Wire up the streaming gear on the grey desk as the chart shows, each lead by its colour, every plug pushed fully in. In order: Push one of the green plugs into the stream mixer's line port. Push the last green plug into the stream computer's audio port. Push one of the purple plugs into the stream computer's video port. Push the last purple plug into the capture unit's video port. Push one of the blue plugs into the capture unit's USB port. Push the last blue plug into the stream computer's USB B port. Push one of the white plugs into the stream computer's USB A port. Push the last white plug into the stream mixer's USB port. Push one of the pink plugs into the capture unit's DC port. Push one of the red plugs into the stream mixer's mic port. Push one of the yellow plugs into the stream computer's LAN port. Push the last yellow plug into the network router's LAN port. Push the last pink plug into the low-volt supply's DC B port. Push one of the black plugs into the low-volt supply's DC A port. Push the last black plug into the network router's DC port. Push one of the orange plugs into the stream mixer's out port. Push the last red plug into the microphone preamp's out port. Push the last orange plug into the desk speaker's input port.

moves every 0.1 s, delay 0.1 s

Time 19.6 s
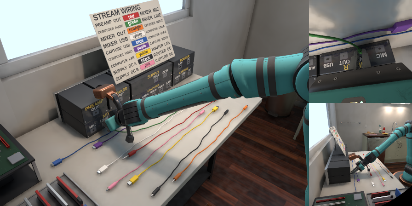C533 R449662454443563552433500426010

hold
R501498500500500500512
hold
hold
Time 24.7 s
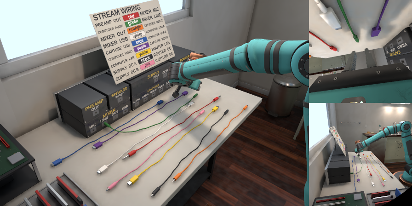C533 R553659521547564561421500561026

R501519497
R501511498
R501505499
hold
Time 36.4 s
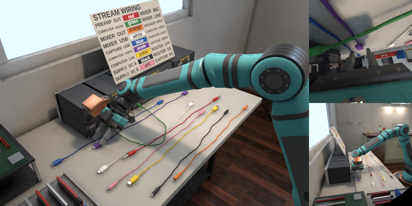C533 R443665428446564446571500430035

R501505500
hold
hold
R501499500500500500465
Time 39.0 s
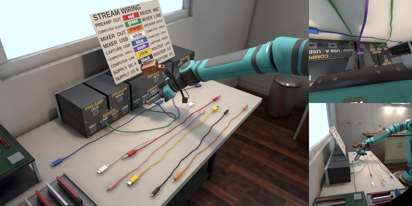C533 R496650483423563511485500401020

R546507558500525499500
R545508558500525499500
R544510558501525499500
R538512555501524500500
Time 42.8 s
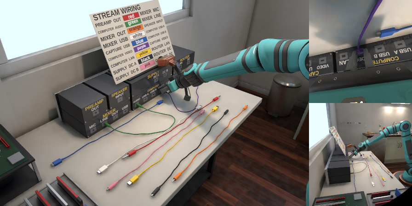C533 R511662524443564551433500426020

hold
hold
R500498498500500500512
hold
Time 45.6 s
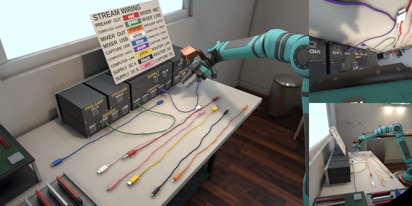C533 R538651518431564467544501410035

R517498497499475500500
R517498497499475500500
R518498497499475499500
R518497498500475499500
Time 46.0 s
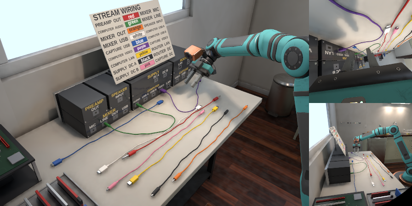C533 R544650518443564448568501426035

R518498498500475499500
R517498497500475499500
R517498497500476499500
R517497497500476500500
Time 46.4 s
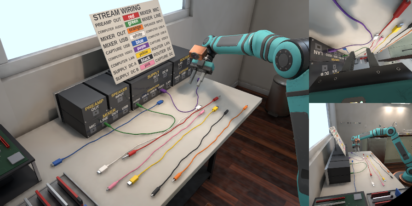C533 R550650517461564434586500449035

R515498497500479500500
R510500497499485499500
hold
R501499498500497499500
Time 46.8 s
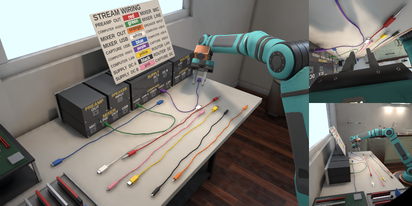C533 R554650517474564428594500466035

hold
hold
R500498500501504500500
R501498502502509499500
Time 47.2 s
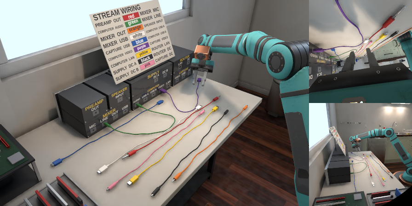C533 R554650517474564428594500466035

R502496505503515499500
R502496506504520498500
R501495508505523498500
R501495508505524497500
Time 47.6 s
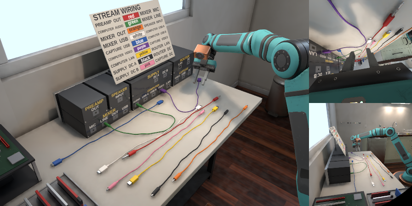C533 R554649519462568437585500448035

R502495509505524497500
R502495509505524496500
R502495509504524496500
R502494509504524496500
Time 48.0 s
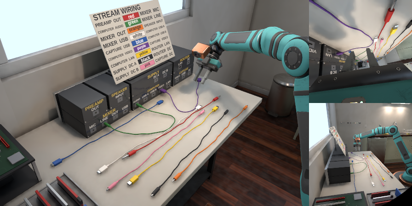C533 R555648522449573453567499426035

R502495509504524496500
R502495509504524496500
R502495509504524495500
R503495510503524495500
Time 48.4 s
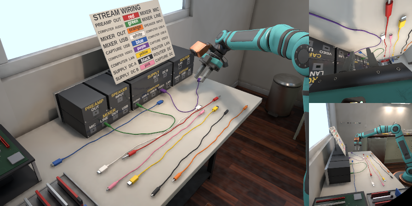C533 R556647526443577471544499410035

R502495510503524495500
R502495510502524495500
R502495509502524495500
R503495510501524495500
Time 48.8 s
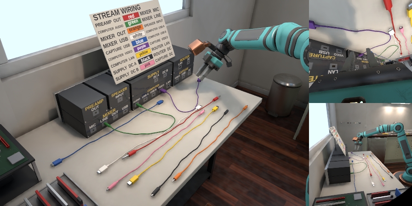C533 R556646530442581489517499401035

R503496510501524496500
R503497510501524496500
R503496510501524497500
R503496510501525498500
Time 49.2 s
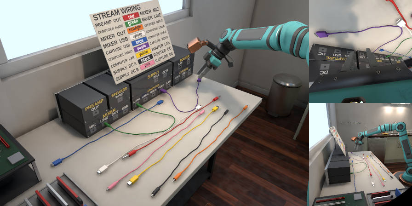C533 R557645534445584506489499401035

R503498511501525499500
R503498511501525500500
R503498510501524501500
R503499510501524502500
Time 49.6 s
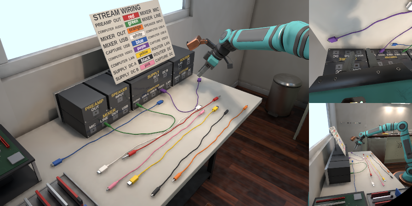C533 R558645538450584521460500408035

R503500510502524502500
R503501511503524503500
R503501510504524503500
R503500510504524504500
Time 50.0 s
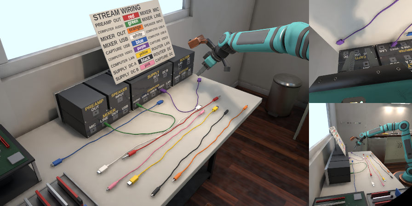C533 R559646542455582537436500423035

R503501510505524504500
R503501510505524503500
R503501510505524503500
R503501510505524503500
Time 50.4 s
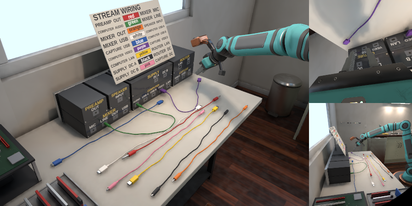C533 R560647545464578552417500444035

R503501510505523502500
R503501508505522501500
R503501507505520501500
R503501507505519501500
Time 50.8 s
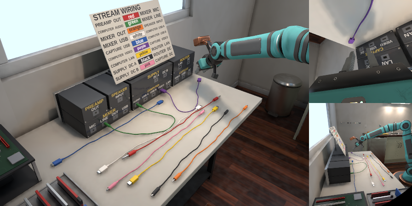C533 R561648549478574563406500467035

R502501507505518501500
R502501507505518501500
R502501507505519501500
R502500508505520500500
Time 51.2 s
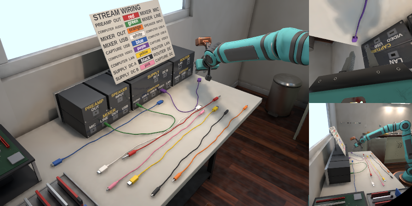C533 R562649552491570570401500488035

R503500509506522500500
R503500510506522499500
R503502511505520499500
R504505513504517499500
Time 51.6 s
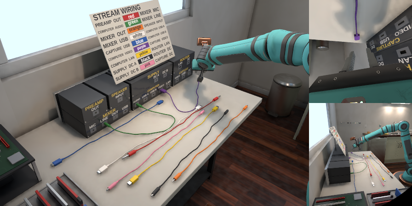C533 R563650555509566574401500512035

R504506513503511500500
R503506510502506500500
R502504507
R502501504
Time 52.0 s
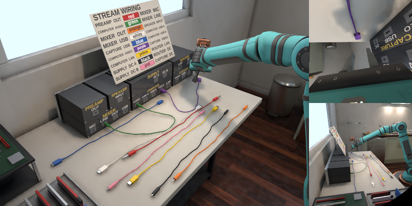C533 R564652559517564575402500522035

hold
hold
hold
R501509503500502500500
R502520507500503500500
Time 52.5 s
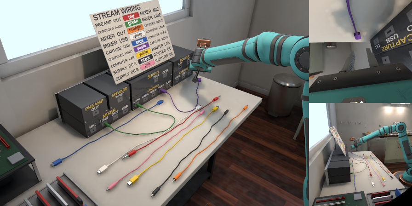C533 R564652560517564575403500522035

R503530509500504500500
R503532508500503499500
R502526504
R501519501500501500500
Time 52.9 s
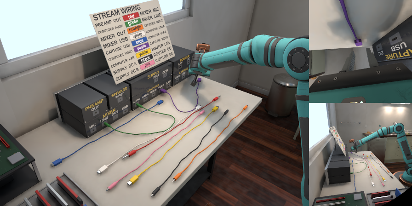C533 R565662563520564574403500526035

R500510499
R500505499
R500502499
hold
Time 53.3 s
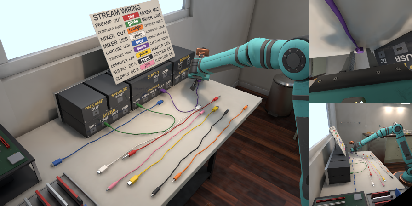C533 R565667563520564574404500527035

hold
R500498499500500500465
hold
hold
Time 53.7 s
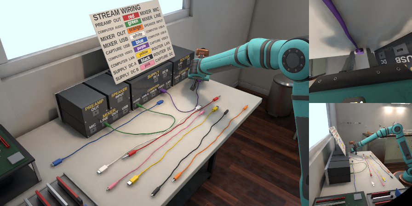C533 R565667563520564574404500527020

hold
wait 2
R500487498500498500500
R501474496500496500500
R503462487498491500500
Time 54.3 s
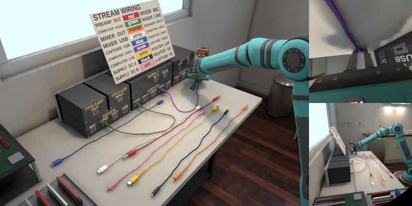C533 R565664563519565574403500525020

R506458477496486501500
R508461469494482501500
R509466465493481501500
R508472465492481501500
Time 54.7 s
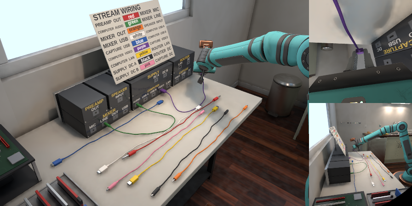C533 R568651555506569572400501507020

R506476466493481501500
R503479469494480500500
R498483471495479500500
R491489476497478500500
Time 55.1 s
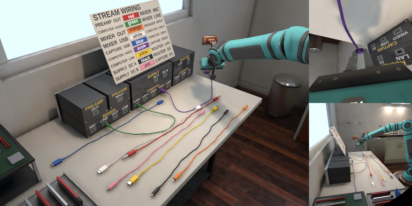C533 R569645544490574566401501484020

R483495481500477500500
R475503488502477501500
R470510493504478502500
R467514499505479503500
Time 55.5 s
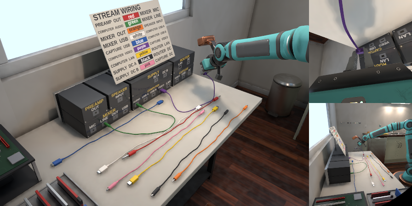C533 R562645539473574562409500459020

R466516502506481503500
R466517504506483504500
R467518504506484504500
R468519506506484504500
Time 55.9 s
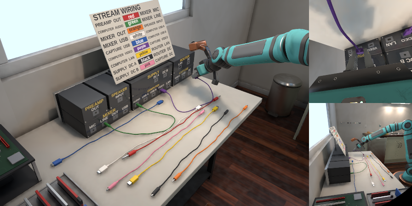C533 R551651540457568559419500441020

R469521508505484504500
R472522511503486503500
R476522513502488502500
R482516512501492501500
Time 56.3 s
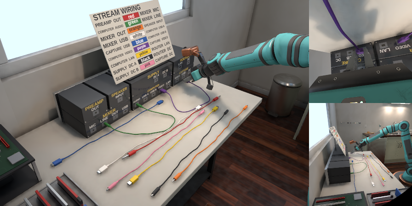C533 R541659544446564554430501429020

R487510510
R491503506
R495500503
R497498501
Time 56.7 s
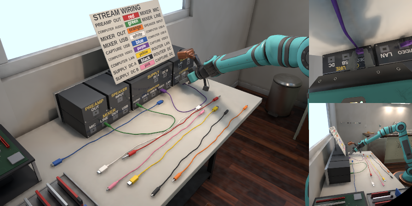C533 R537662547443564552433501426020

R499498500
hold
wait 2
R500498500500499500500
R499498501
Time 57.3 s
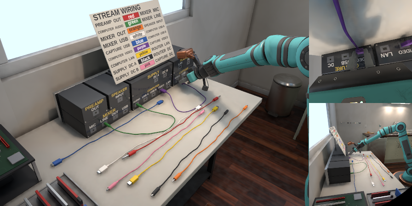C533 R537662547443564552433501426020

R498498501500499501500
R497498502
R496498502
R495499503
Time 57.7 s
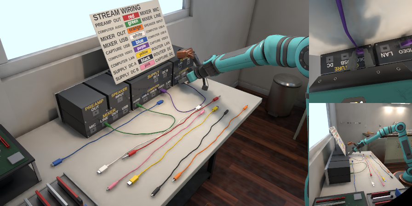C533 R536662548442564551434500425020

R494499504
R494498505
R493498506
R492498506501500500500
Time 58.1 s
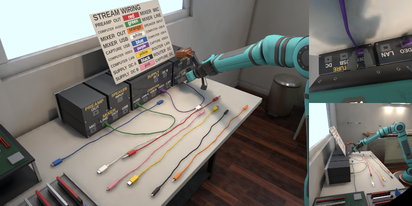C533 R535662549443564551434500425020

R493499505
hold
R498499500
R500499498
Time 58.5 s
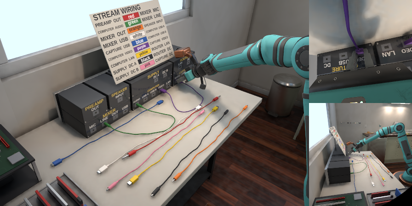C533 R534662550443564551434500425020

R501499498
hold
hold
R500498498500500500512
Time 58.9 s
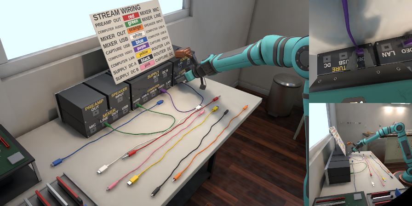C533 R534662550442563552434501425020

hold
hold
hold
R501497498
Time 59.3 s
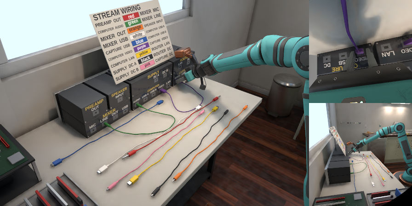C533 R534662550442564551434500425032

R504487495
R507477491
R508471484499504498500
R507472478497508497500
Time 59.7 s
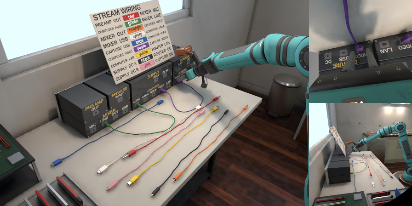C533 R536656548443564552433500426032

R503478473495511496500
R500485472495513495500
R499491472495513495500
R499492473495513495500
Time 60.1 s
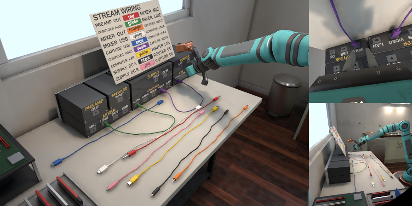C533 R536651539454570555423500436032

R498492472494514496500
R498491471493515496500
R497491468493517496500
R497491466493518496500
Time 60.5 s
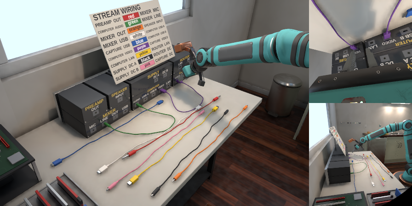C533 R536649529467576556414500449032

R495491464493521496500
R492491463494523497500
R487493464496524498500
R483494466498524499500
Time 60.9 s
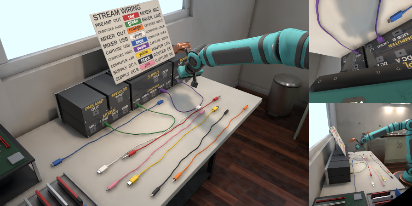C533 R533646517484581557404500473032

R478497469500525500500
R474499472502525500500
R471501476505524500500
R468502480508523499500
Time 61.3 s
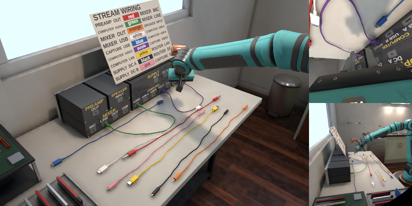C533 R525646507501580560400500501032

R466503483510523499500
R464505485511522498500
R463505486511522497500
R464506487510521497500
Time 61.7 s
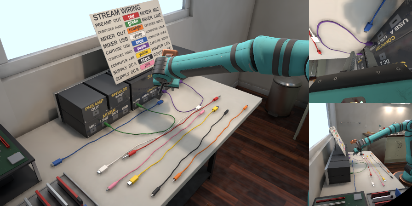C533 R513648502519572567404500527032

R470506491509519497500
R478507496507515497500
R489508502505510497500
R497507506
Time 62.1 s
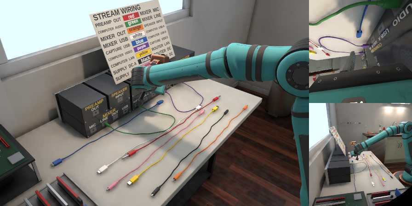C533 R504651500534565568411500545032

R502505506
R503503505500501500500
hold
hold
